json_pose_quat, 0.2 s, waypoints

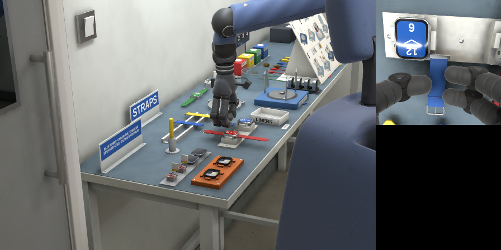R 785 -195 30, 1 -3 -100, -49 87 -3, 13, tips 0 -19 159, 15 16 160, -15 16 161. Base. Camera -744 993 768, 77 -52 -36, -57 -82 -3
{"arm": {"position": [0.785, -0.195, 0.030], "rotation": [0.000, -0.252, 0.968, -0.017], "gripper": 0.013, "thumb": [0.000, -0.019, 0.159], "index": [0.015, 0.016, 0.160], "middle": [-0.015, 0.016, 0.161]}, "base": [0.000, 0.000, 0.000]}

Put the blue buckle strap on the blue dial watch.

{"arm": {"position": [0.790, -0.203, 0.029], "gripper": 0.000, "thumb": [0.000, -0.009, 0.153], "index": [0.015, 0.008, 0.156], "middle": [-0.015, 0.007, 0.156]}}
